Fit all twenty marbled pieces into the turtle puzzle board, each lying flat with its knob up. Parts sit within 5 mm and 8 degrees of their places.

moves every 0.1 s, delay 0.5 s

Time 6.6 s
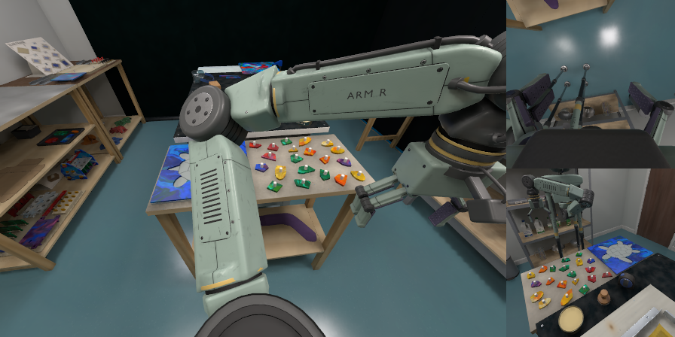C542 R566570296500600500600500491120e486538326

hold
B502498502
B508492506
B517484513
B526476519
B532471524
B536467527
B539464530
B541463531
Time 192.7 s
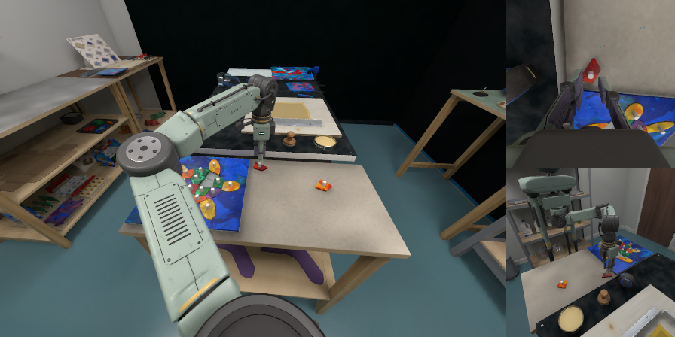C542 R510606389500600500502500400027e454557319

R500504500
R500509500
R500515500
R500519499
R500517499
R500511500500500500481
R500506500
hold
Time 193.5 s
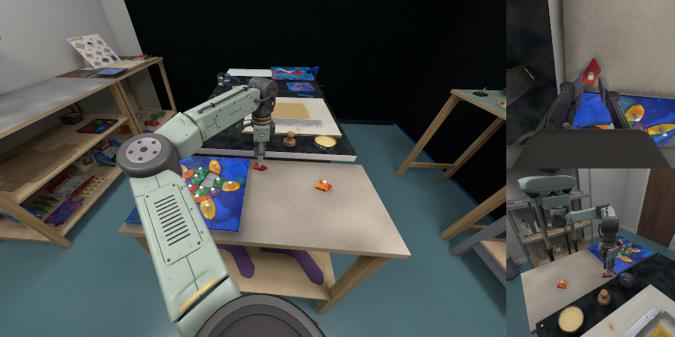C542 R510609389500600500502500400027e453559319

hold
hold
hold
hold
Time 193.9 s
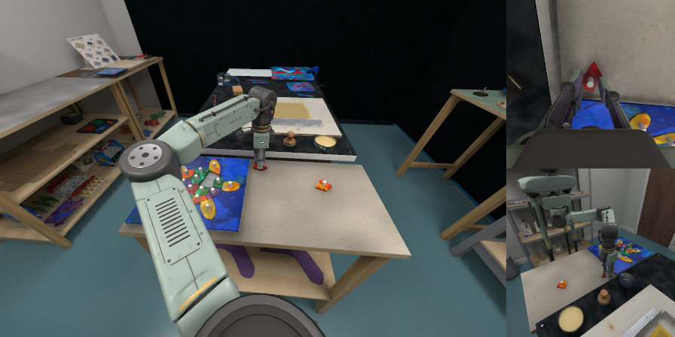C542 R510615389500600500502500400024e453562319

R500500500500500500497
hold
hold
R500499500
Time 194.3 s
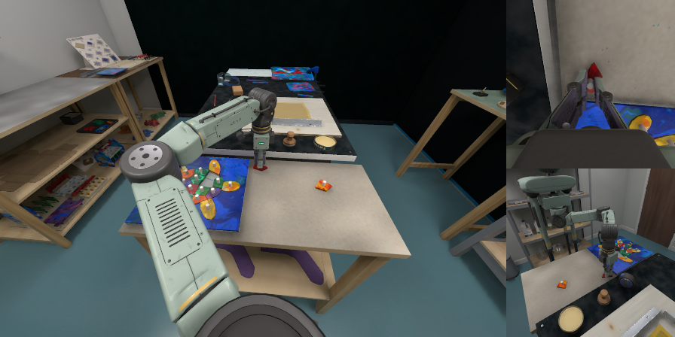C542 R510615389500600500502500400010e453562319

R500497500
R500493500e501493499
R496483499e499490497
R490475497e496487494
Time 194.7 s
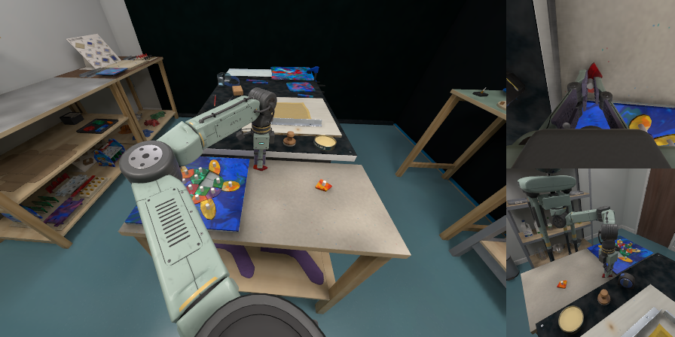C542 R510615389500600500502500400010e453562319

R475475492e486488486
R461483486e476492478
R449490482499501499500e468497470
R443496480e466500466
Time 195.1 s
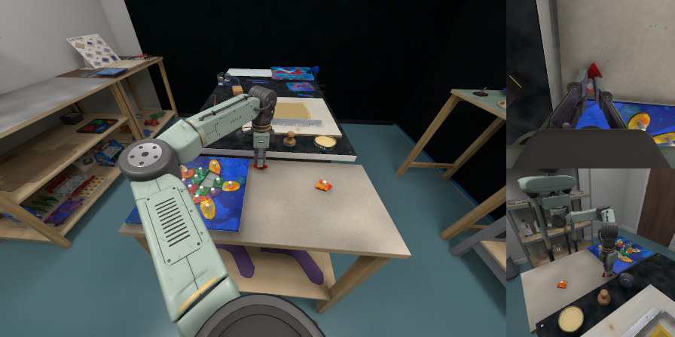C542 R509612389500600500502500400010e453560319

R441499480e467503464
R446501482e473504467
R454502484500501501500e479504472
R465502488e485503479
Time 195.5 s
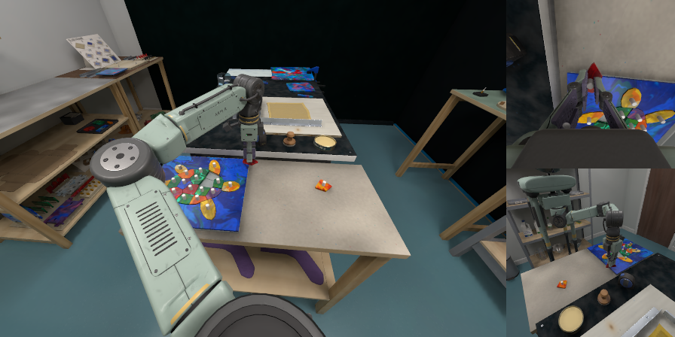C542 R491604382500600500501500400010e443556310

R480502493e492502489
R491502497e497500495
R497502499
hold
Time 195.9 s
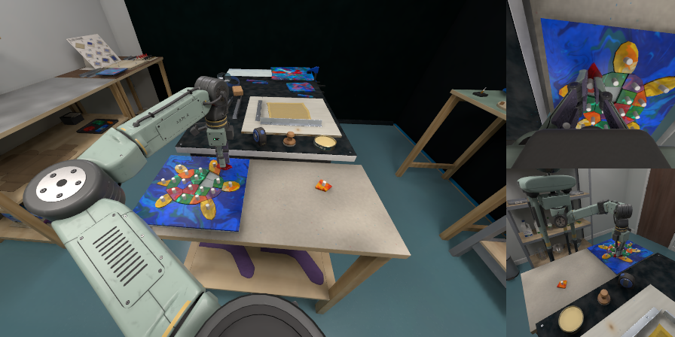C542 R469604375500600501500501400010e431558296

hold
hold
hold
hold
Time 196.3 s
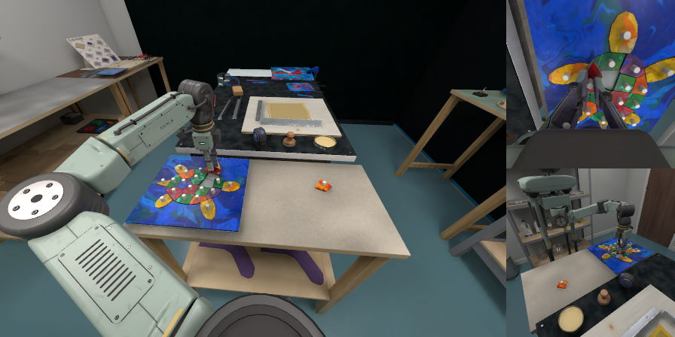C542 R465605374500600500500500400010e429558292

hold
R500504500
R500508500500501500500
R500512500
R500513500
R500512500
R500509500
R500506500
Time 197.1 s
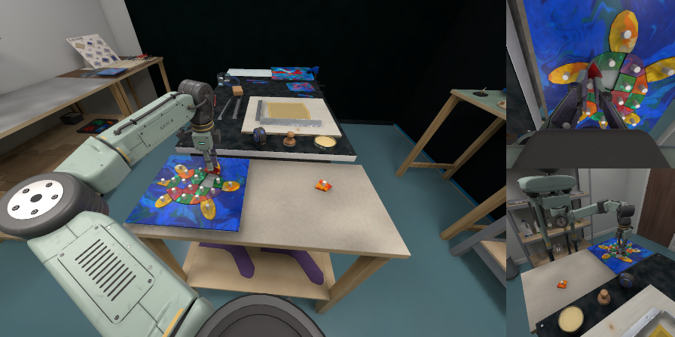C542 R465606374500600500500500400010e428559292

R500505500
R500503500
hold
hold
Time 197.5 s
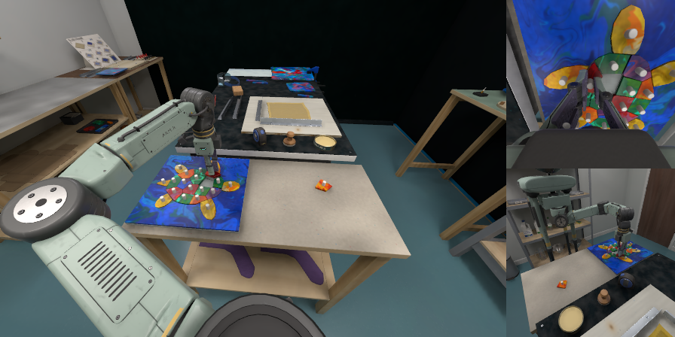C542 R465611374500600500499500400010e428562292

R500500500500500500510
hold
hold
hold
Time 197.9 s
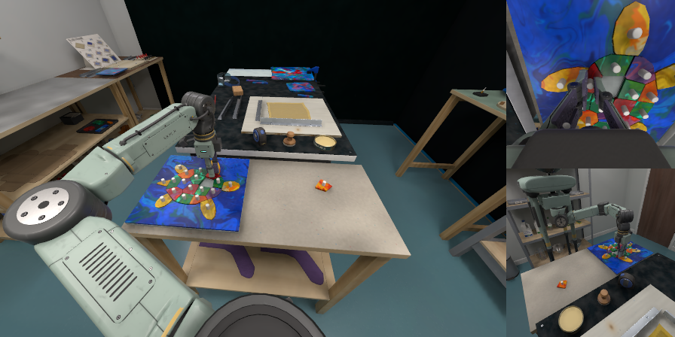C542 R465613374500600500499500400010e428563292

hold
hold
hold
R500497500
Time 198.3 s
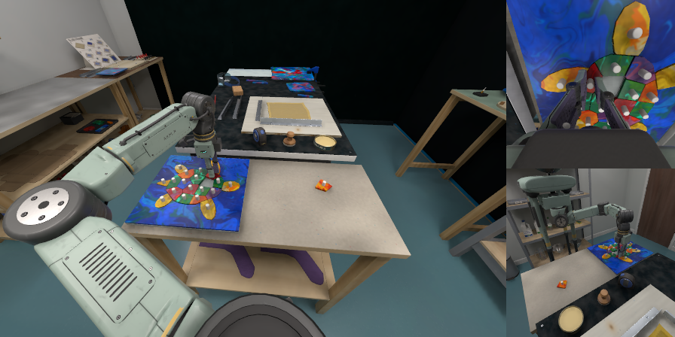C542 R465613374500600500499500400020e428563292

R500494500
R500489500
R501485500500500500507e502491500
R504485500e503490501
R510488499e504492503
R525492497e506494507
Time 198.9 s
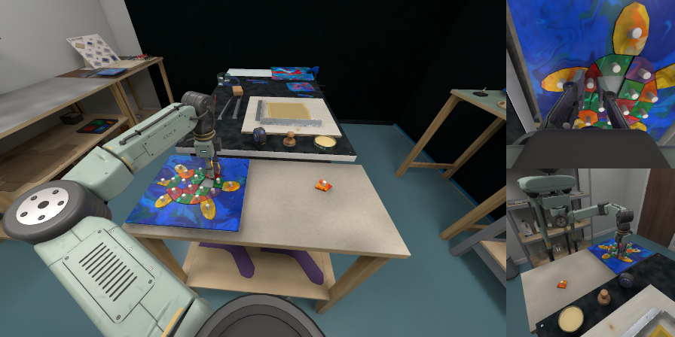C542 R465611374500600500499500400020e428562292

R541494496e510493513
R555497495e514493518
R561499494e518495523
R564500494e521495525
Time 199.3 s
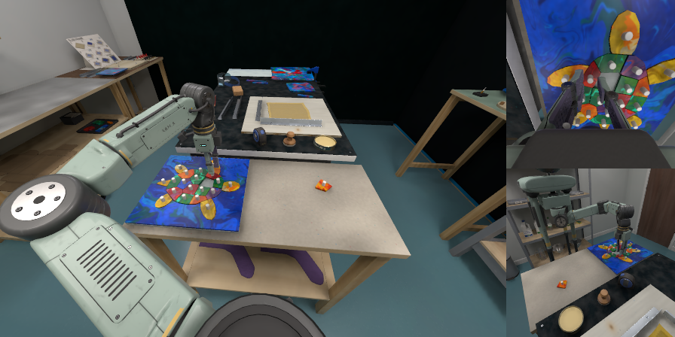C542 R467606373500600500499500400027e429559293

R565499494e525494527
R564500493e527494527
R563500493e529496527
R563500494e534495528
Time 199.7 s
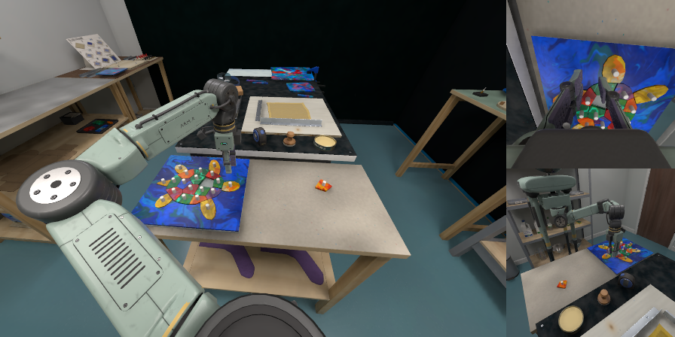C542 R492604371500600500499500400027e435556300

R564500494e537495527
R564500493e541495526
R563501493e542497524
R563501494e545498523
